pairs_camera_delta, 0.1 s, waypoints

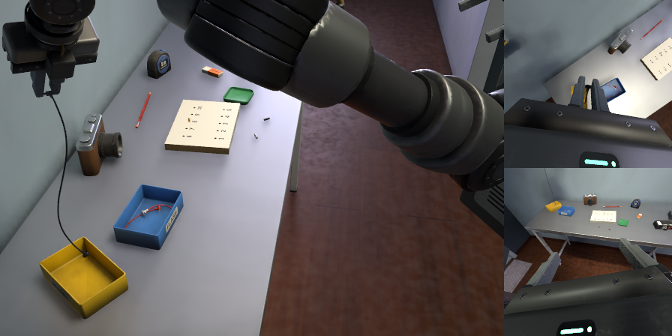R 458 -300 1071, -90 39 17, -17 -71 69, 110. L -301 -120 778, -38 45 81, 82 -24 52, 13. Camera 729, 0 -79 -62

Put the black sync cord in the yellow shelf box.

R: position x=+0 y=+0 z=+0 | L: position x=-1 y=+21 z=+41 rotation rx=+0.5 ry=-0.2 rz=-1.5 grip=-13
